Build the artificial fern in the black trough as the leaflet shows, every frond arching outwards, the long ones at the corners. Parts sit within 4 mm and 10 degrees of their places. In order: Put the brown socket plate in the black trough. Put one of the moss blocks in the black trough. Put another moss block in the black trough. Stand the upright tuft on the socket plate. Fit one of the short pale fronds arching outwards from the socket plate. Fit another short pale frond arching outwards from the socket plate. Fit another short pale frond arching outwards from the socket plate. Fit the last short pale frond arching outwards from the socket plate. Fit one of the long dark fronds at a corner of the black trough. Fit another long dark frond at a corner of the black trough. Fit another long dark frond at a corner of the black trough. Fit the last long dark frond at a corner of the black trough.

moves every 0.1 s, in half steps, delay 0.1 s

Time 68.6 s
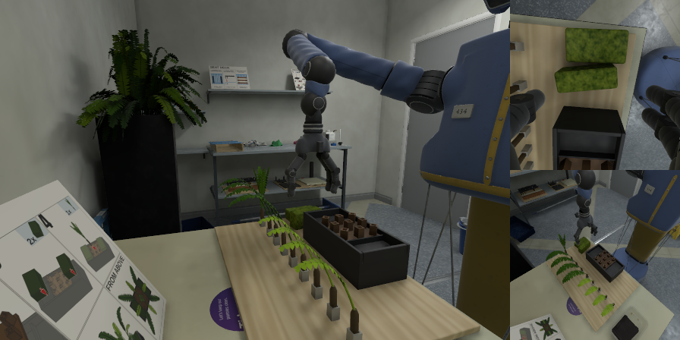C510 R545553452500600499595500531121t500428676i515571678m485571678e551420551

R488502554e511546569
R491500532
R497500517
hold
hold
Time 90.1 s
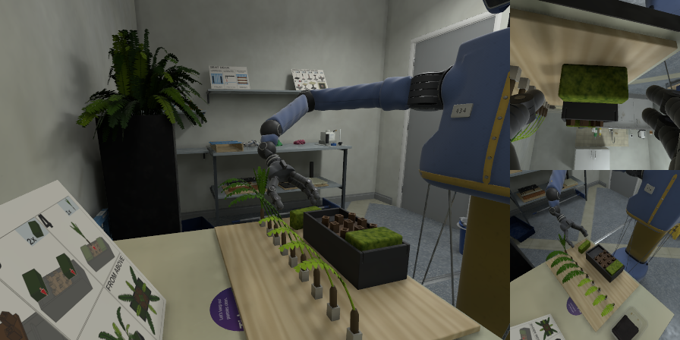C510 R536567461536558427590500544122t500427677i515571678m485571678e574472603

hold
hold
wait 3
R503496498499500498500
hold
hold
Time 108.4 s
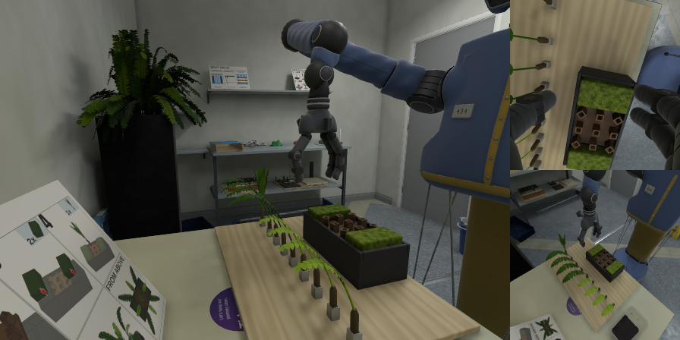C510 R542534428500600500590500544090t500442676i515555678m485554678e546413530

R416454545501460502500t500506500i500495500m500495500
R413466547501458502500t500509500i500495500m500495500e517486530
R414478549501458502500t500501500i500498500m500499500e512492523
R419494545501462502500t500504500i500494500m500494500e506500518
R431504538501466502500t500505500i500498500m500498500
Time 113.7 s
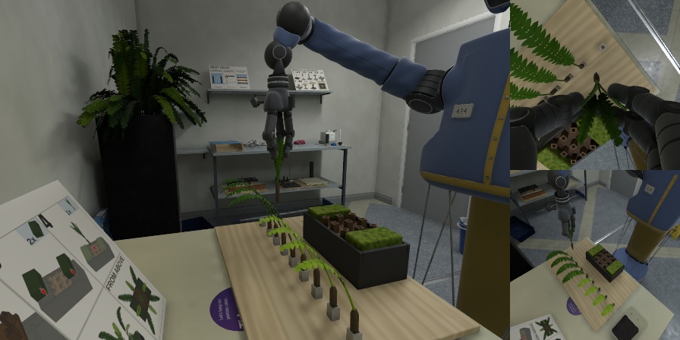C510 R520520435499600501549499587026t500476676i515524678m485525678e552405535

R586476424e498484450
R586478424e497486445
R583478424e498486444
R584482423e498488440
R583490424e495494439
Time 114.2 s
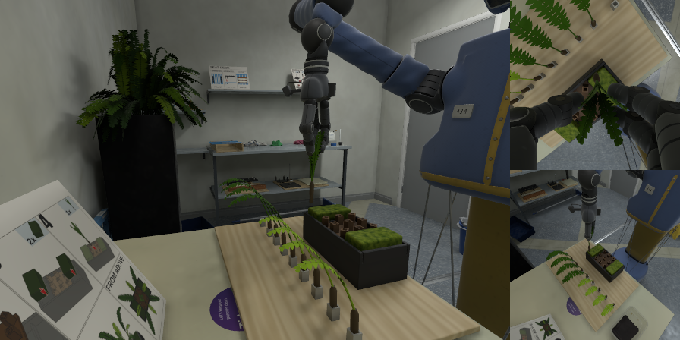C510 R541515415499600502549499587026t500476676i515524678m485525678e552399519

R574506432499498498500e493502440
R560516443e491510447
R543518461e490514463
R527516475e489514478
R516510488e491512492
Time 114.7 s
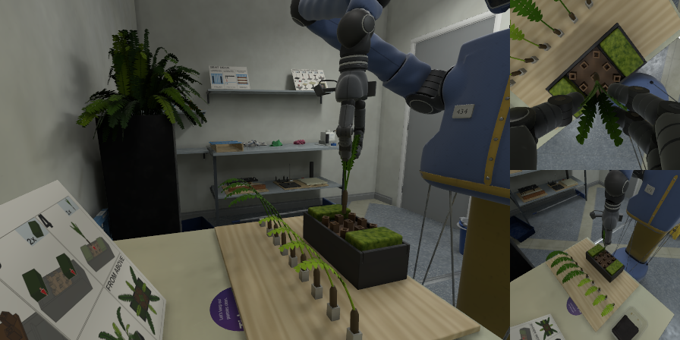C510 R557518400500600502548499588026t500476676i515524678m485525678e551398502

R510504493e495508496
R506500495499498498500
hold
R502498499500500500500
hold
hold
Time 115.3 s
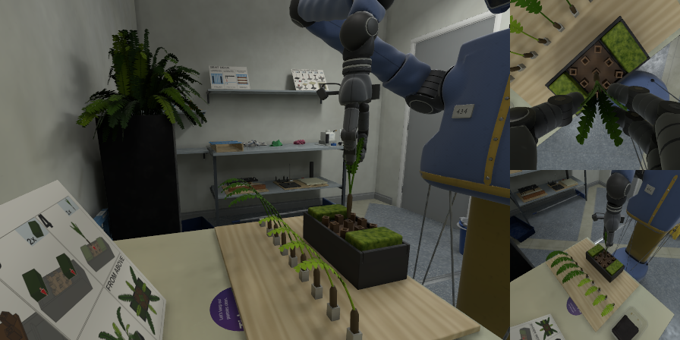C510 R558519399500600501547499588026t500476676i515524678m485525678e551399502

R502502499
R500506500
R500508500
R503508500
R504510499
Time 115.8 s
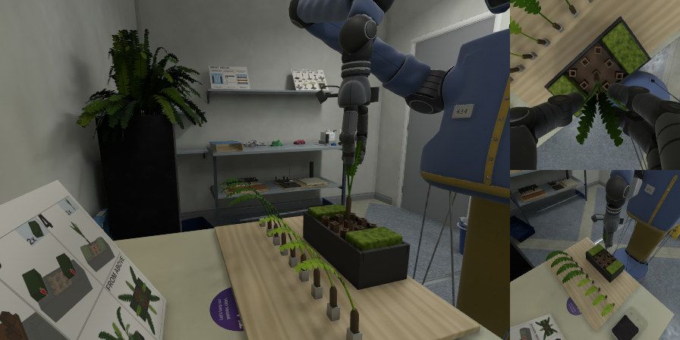C510 R558521399500600501548499588026t500476676i515524678m485525678e550400501

R503510498
R502510499
R502508499
R503508500
R504508499
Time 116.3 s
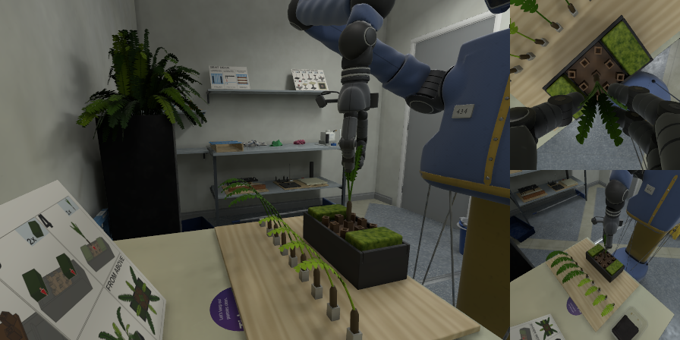C510 R558524399500600501548499588026t500476676i515524678m485525678e549402501

R503510498
R503510498500500500500
R502508499
R502506499
hold
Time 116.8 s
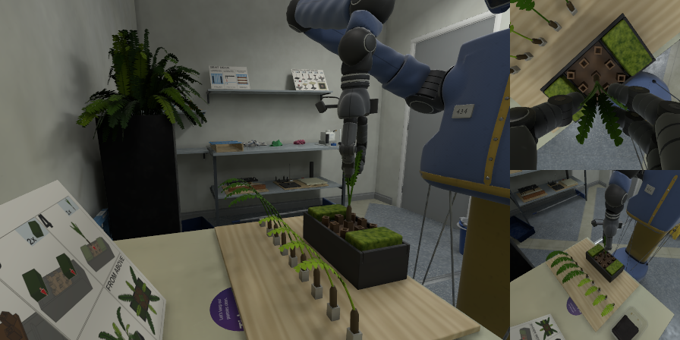C510 R558527399501600501548499588026t500476676i515524678m485525678e548404500

R504500499
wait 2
Rt500505499i500496499m500496499
Rt500502500i500499500m500499500
Rt500499500i500501500m500501500
Rt500498500i500502500m500502500
Rt500497500i500503500m500503500
Rt500496500i500504500m500504500
Rt500488500i500512500m500512500
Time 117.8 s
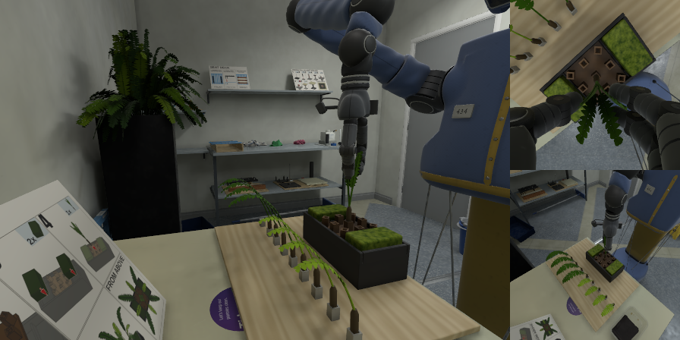C510 R558527399501600501548499588031t500473677i515526678m485527678e547404500

Rt500488500i500512500
Rt500491500
hold
hold
Rt500499500
hold
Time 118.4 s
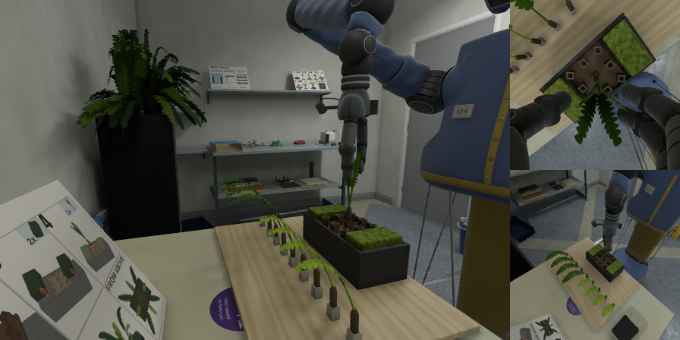C510 R558527399501600501548499588057t500460677i515539678m485539678e547404500

hold
R502480499
R502458499e512478509
R503430498e522462513
R501414492501498502500t500504500i500496500m500496500e530454507
R493430463503488508500t500505500i500495500m500495500e532454466
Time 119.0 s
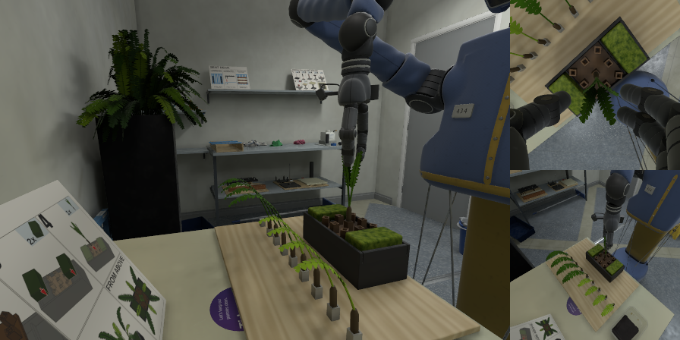C510 R558517399500600501547499588057t500459677i515539678m485539678e550399502

R483460430507476512500t500505500i500495500m500495500e531460415
R477490405509466518500t500502500i500499500m500499500
R474508395509462523500t500505499i500496499m500496499
R476520393509462526500t500502500i500499500m500499500
R480526395506462525500t500504499i500497500m500496500
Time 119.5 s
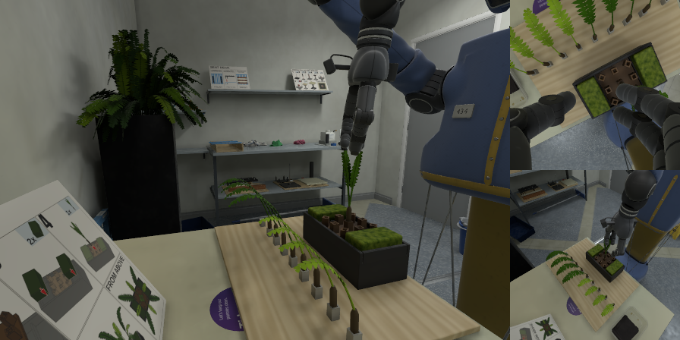C510 R551512376483598507520497598044t500467676i515533678m485533678e561389473

R484532397503464525500t500499500i500500501m500500501e532506389
R485540399501466524500e530514396
R488546400499466523500m500501500e525524402
R489552401498468521500e519532409
R488558407498470521500e517538415
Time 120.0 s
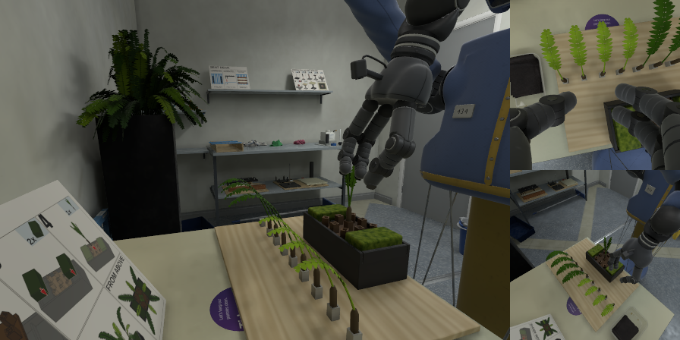C510 R546522352465594502492495600044t500466676i515533679m485533678e567392450

R489566414497472520500e513546420
R487578432496478515500e501554434
R483586453497484512500
R484580475
R490564490e469560485
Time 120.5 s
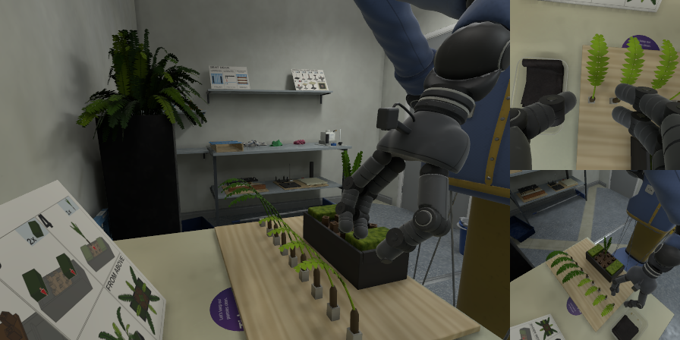C510 R541541333454589494474493596044t500466676i515533679m485533678e570404429

R494538499e462554503
R497520502e469542508
R500506503e482522506
hold
hold
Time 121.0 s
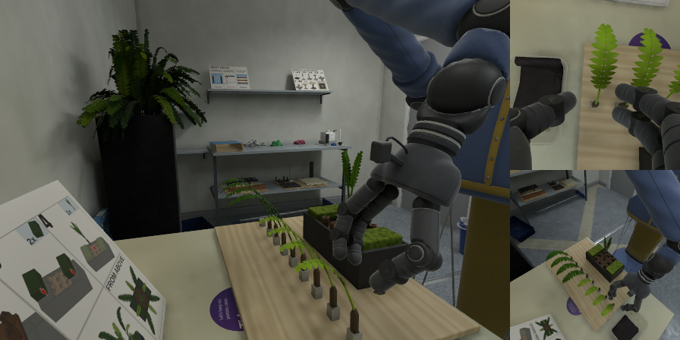C510 R539549333454588493474494596044t500466676i515533679m485533678e564414428

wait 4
R501498502
hold
hold
hold
R497508500e481530504
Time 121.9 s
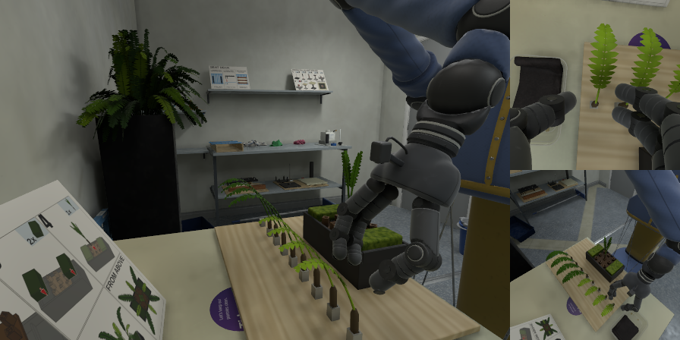C510 R539549333454588493474494596044t500466676i515533679m485533678e564414428

R489518498502500499500e466554508
R483526500e471550504
R480522500501500502500
R483504497499500508500
R486484495496500515500
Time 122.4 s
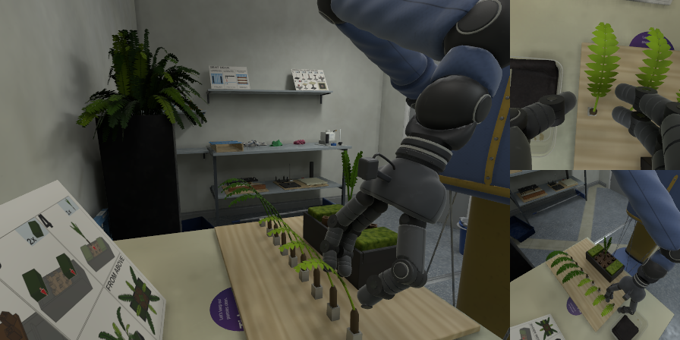C510 R535554333454588494474493596044t500466676i515533679m485533678e559422429

R485474494494500519500
R482476493494500519500
R480480493495500516500
R480484493496500515500t500504501i500495500m500496500
R485490494497500512500i500494500m500495500
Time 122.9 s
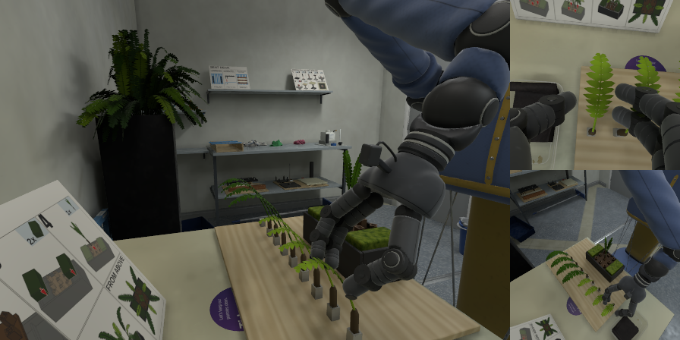C510 R529549331440579490475493597043t500467677i515532679m485532678e563419426

R490498497t500505500i500494500m500495500
Rt500503499i500497499
Rt500506498i500495498m500496499
Rt500509497i500493498m500494498
hold
hold
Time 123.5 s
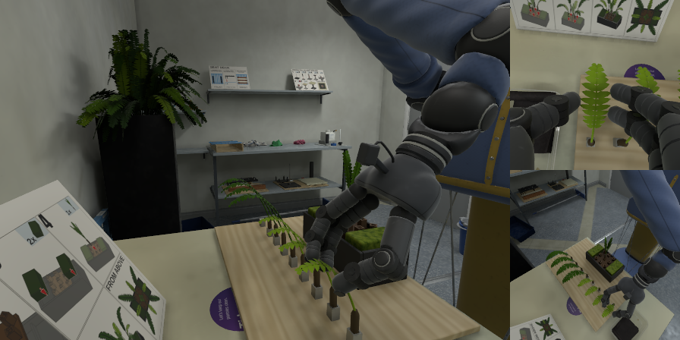C510 R527549330438577489475493597033t500471676i515527678m485527678e563419425

hold
R502492503497500502500
R505486506495500504500
R505470506
R502456503
R501444502499500498500
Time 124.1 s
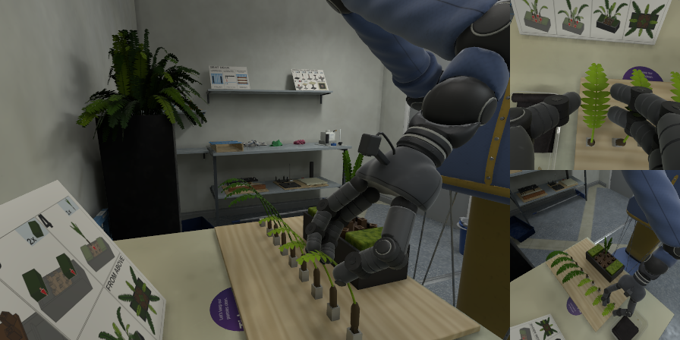C510 R528543331436576488475495597033t500472676i515527678m485527678e563416428

R504436505499498498500
R509430523498490497500
R517428547496480498500
R525440574497468500500e473442625
R533458592498460501500e465452645
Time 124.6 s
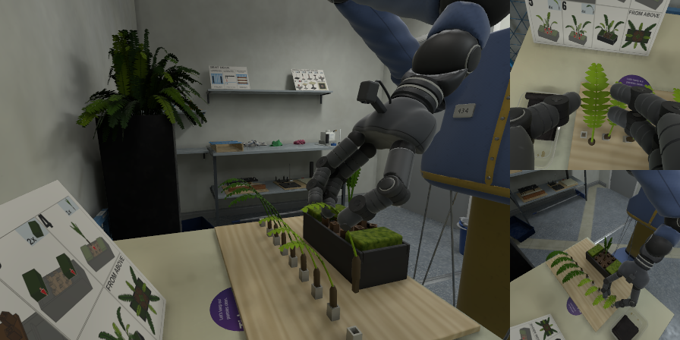C510 R530528337439577479465497594033t500472676i515527678m485527678e562405440

R537470597498456501500e464464656
R537474594497456500500e475462658
R537476587499458498500
R538476581500458500500
R538480574500456500500
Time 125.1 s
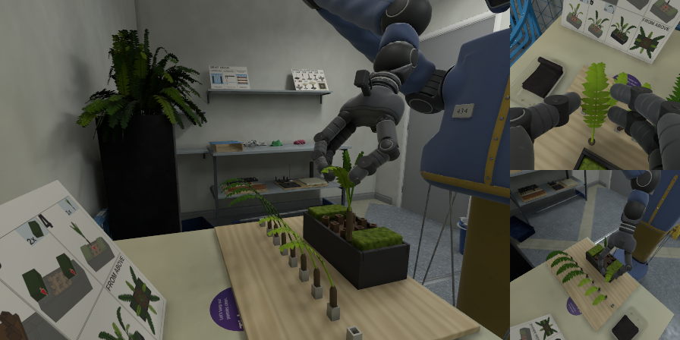C510 R541520363452575455430497571033t500472676i515527678m485527678e555393487

R538482569500452500500
R541482562499450498500e479544667
R542484551499444498500e485552661
R546488538499438498500
R548494522500436497500
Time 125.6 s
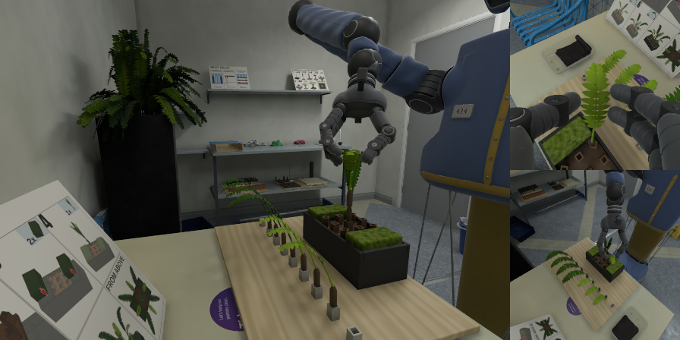C510 R551516377474574439407497536033t500472676i515527678m485527678e552400520

R546496505500436497500
R542500496499440498500e489544546
R536504495499446498500
R532514499502458499500
R522524503502468499500
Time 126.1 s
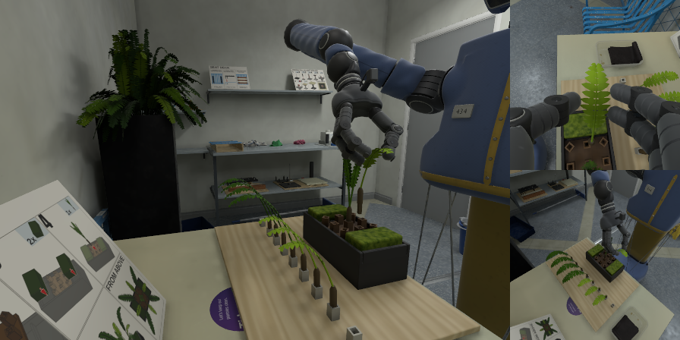C510 R563516379508575434401497485033t500472676i515527678m485527678e550411537

R512528503502482499500
R504526505
R501518504
R501510502
R503504500
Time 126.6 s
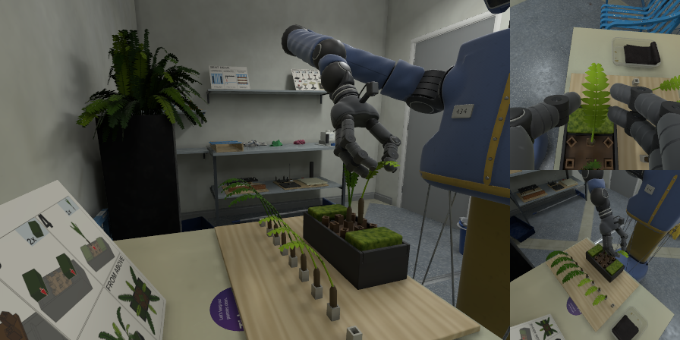C510 R564522380515575436403498474033t500472676i515527678m485527678e547416537

hold
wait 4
R502498496
hold
hold
hold
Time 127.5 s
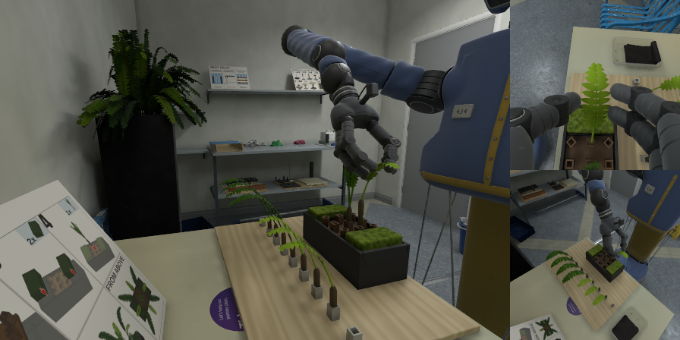C510 R564523380515575436403498474033t500472676i515527678m485527678e547416536

R504500499
R506502498502500503500t500507498m500494498
R506506498
R505508496
R505508496500502503500
R504508499
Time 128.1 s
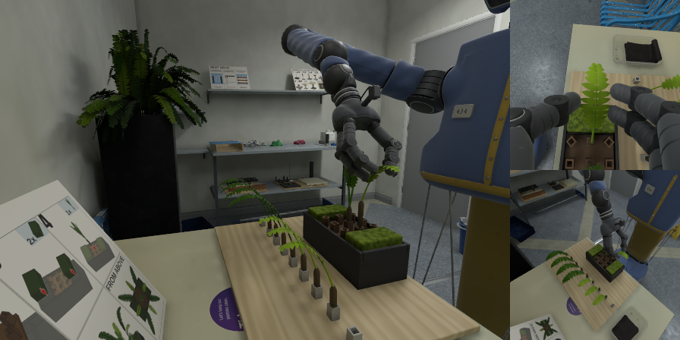C510 R565525380514576437403497474033t500471676i515527678m485527677e546416535

R504510499
R502510499e497504500
R502508499
R503508500
R503510500
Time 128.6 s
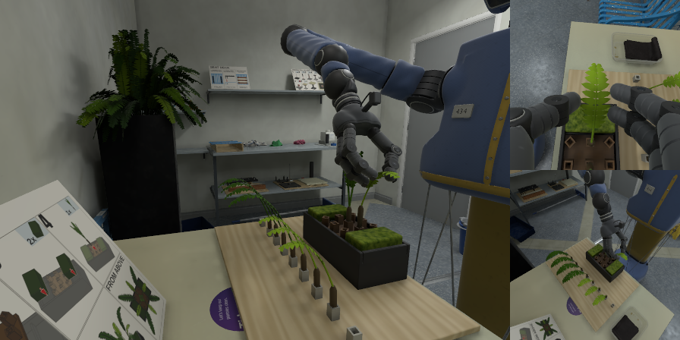C510 R565527380513576436403496475033t500471676i515527678m485527677e546417534

R503510500
R502508499
R502508499
R502508499
hold
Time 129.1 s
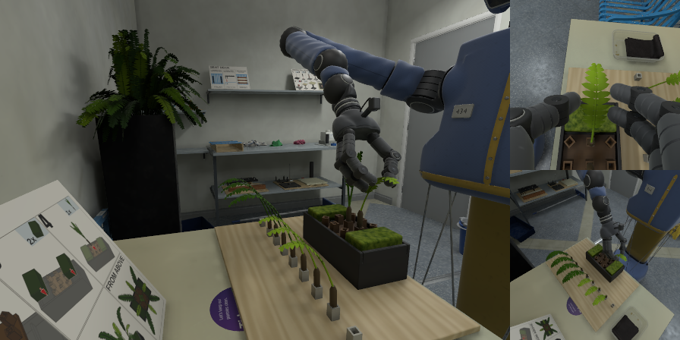C510 R565530380513576436403496475033t500471676i515527678m485527677e545419533

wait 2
Rt500504499i500496499m500497499
Rt500501500i500499500m500499500
Rt500499500i500501500m500501500
Rt500498500i500503500m500503500
Rt500497500i500504500m500504500
Rt500494500i500506500m500506500
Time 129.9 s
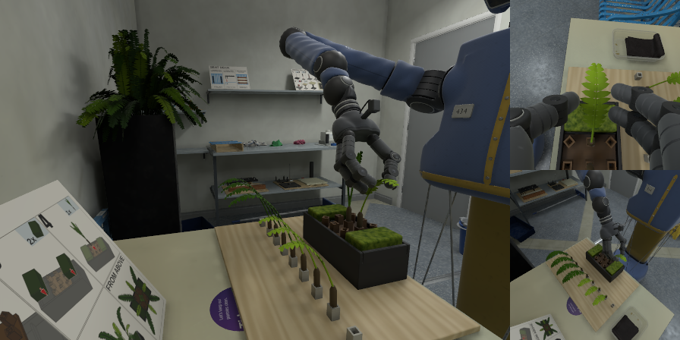C510 R565531380513576436403496475037t500469676i515529678m485529678e544419533

Ri500505500
Rm500504500
hold
Ri500501500
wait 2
R504480499
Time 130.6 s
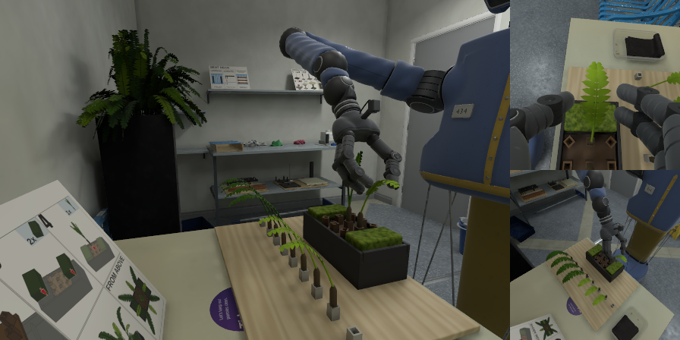C510 R565531380513576436403496475049t500464676i515535678m485535678e544419533

R503460498
R500434497
R498418494503504500500t500502500i500498500m500498500e527452513
R485428479504522499500t500503500e526446488
R470448460507540500500t500502500e519446459
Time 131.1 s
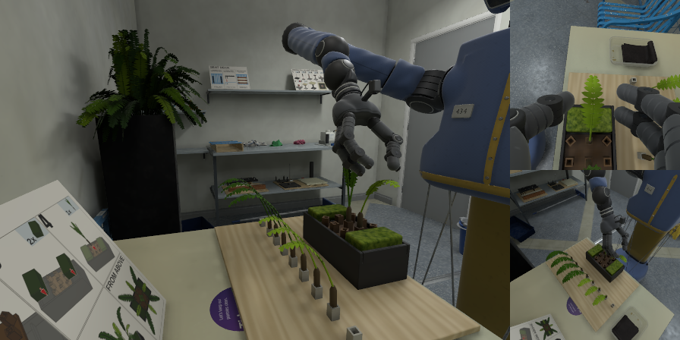C510 R564519380512576437403496476048t500464676i515535678m485535678e548412536

R457464445507554500500t500502500i500498500m500499500e515444426
R448468436510564500500t500499500i500499500
R447480432510572500500t500499500e504462375
R450492432511576502500t500499500e480514363
R458514439512576499500e462556354
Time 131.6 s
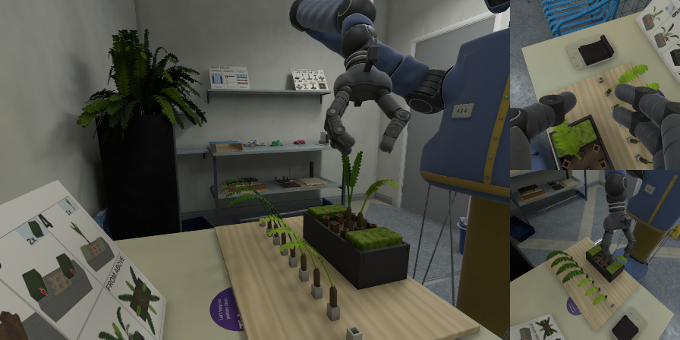C510 R552509367483581444403498526045t500466676i515533678m485533678e552397514

R465530446510574497500e475550345
R474548452509572498500
R484562455509570498500
R489572458509566498500
R487580462508560497500e534522348
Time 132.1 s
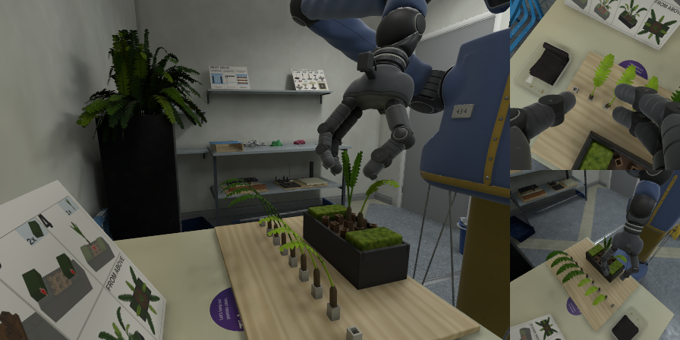C510 R541519354459586472439497579045t500465676i515533678m485533678e549406474

R483586470506548498500e536518371
R483590480504532499500e518536407
R486584491503518500500
R489568496
R493546498500502500500
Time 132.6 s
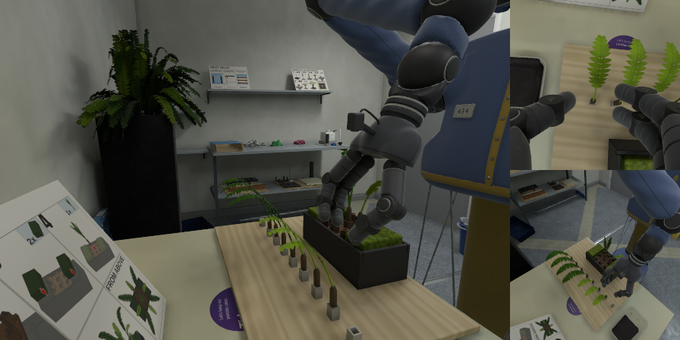C510 R536542347454589493473494596045t500465676i515533678m485533678e554414446

R497526500
R500510500
hold
hold
R502498499
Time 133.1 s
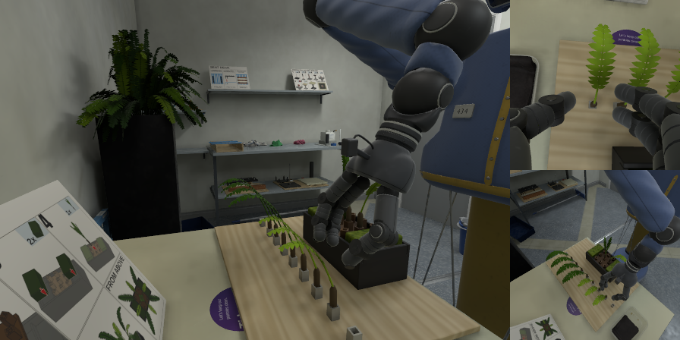C510 R535549347454589493474494596045t500465676i515533678m485533678e552419444

hold
R499504498
R495514496
R489522496501500502500
R486524495
R486514495499500506500
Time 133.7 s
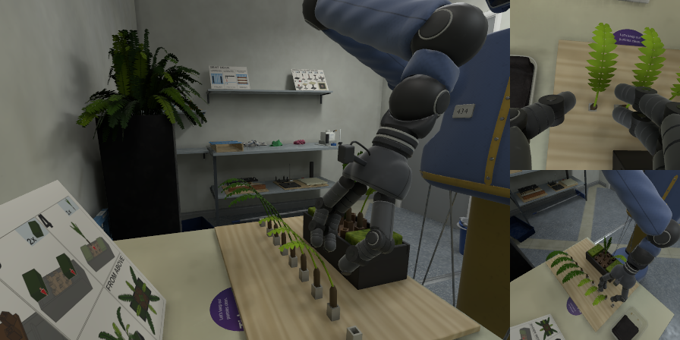C510 R533552347454589494474493596045t500465676i515533678m485533678e552422443

R485496494498500511500
R485480494496498515500
R484474492494498519500
R482476493494500519500
R481480491495500516500
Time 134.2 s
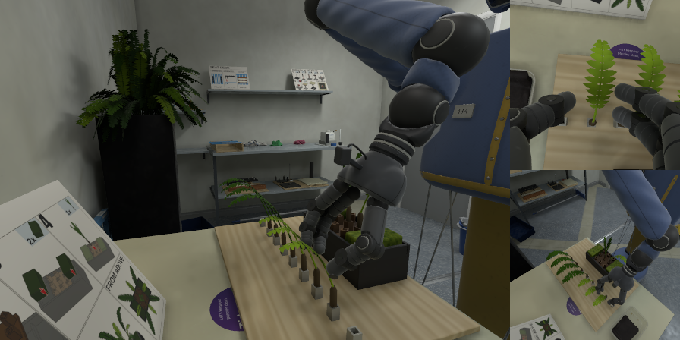C510 R528550345444582491474493596045t500465676i515533678m485533678e554420440

R482488493497500512500t500505500i500495500m500496500
R486496495499500508500
R493500498499500506500t500505500i500495500m500496500
Rt500499500i500499500m500500501
Rt500502499i500498499m500499500
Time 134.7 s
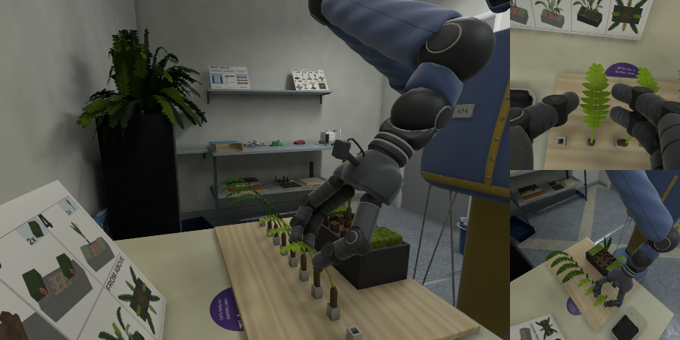C510 R523549344438577489475493596037t500470676i515528678m485529678e555420438

Rt500505499i500496499m500497500
Rt500503499i500498499m500498499
Rt500503500i500497500
Ri500496499m500498499
Rt500504499i500495499
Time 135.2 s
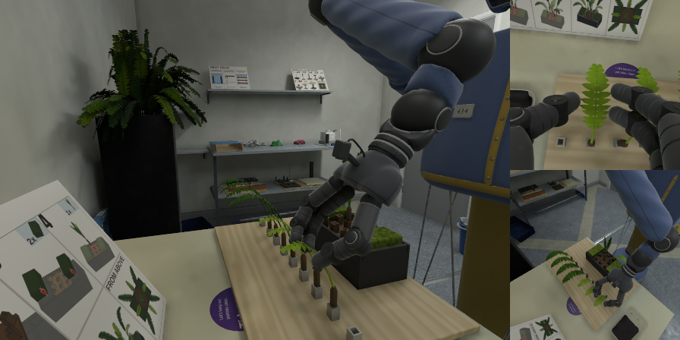C510 R523549344437577489475493596035t500471676i515528678m485528677e555420438

Rt500505499
Ri500495499m500497500
Rt500505499
R503496500498500501500t500505499i500494499
R505490504497500502500t500506498m500497499
R505478506497500502500
R502462503
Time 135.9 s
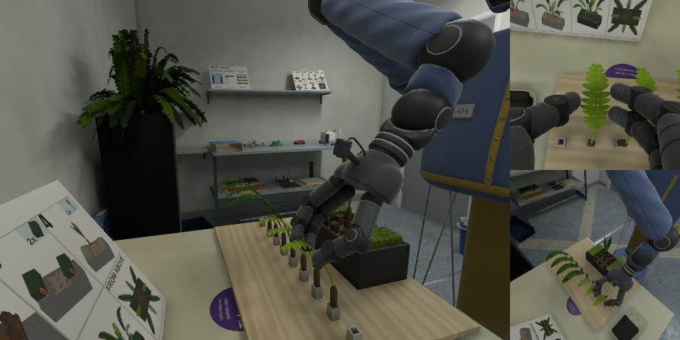C510 R524548344437576488475494597033t500472676i515527678m485528678e555420439

R503446500499500498500e506470518
R501434502499500498500e508460524
R504428519497506500500
R511426544497516500500
R518440571499526498500i500493498m500496499e526440525
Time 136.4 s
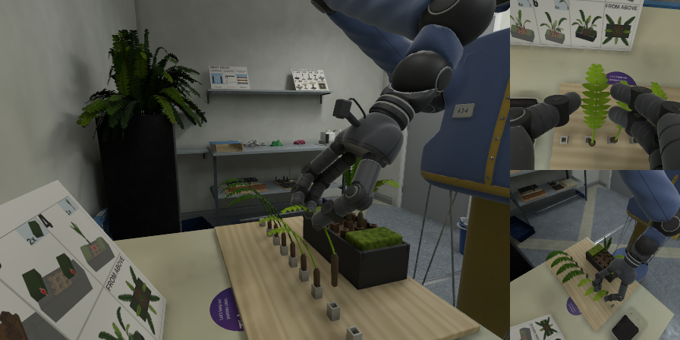C510 R524532347436576488478497597033t500472676i515527678m485528678e557410445

R522458591500532500500t500506498m500495499e547424510
R525470601501536502500t500507498i500492498e562418496
R527474604501538502500e570418490
R526476605503540500500i500493498e564430492
R526476605503540500500e561440495
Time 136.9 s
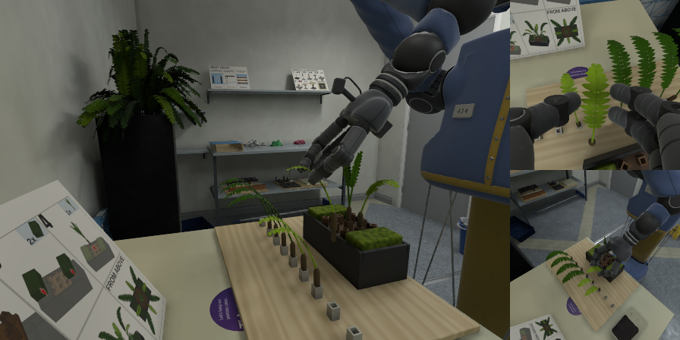C510 R531522376435576508511498599033t500472676i515527678m485527678e573386448

R526478605503542500500e555448497
R529478606503546500500e543460501
R532478603503550500500e550462490
R534480599503556500500e540472490
R538482589503562500500e523488488
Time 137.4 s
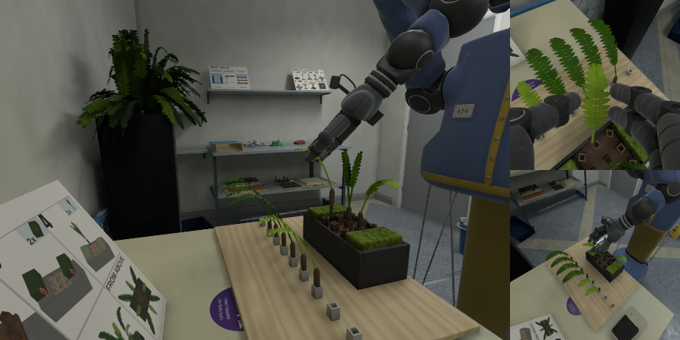C510 R538517402442575531546498589033t500472676i515527678m485527678e584375449

R539486573503566500500e528492474
R538492554504568499500e519502466
R539494536503568498500e502516469
R538498524502568499500e507514465
R539500519502568499500e500516470
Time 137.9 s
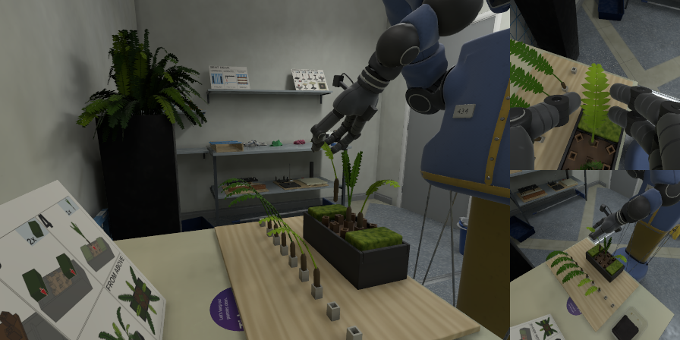C510 R548515418469575559588498548033t500472676i515527678m485527678e590373445

R542498513502568499500e478526487
R543500508502568499500e477524492
R545500504502568499500e479518495
R548498497502568499500e462522513
R546498491500568500500e456522528
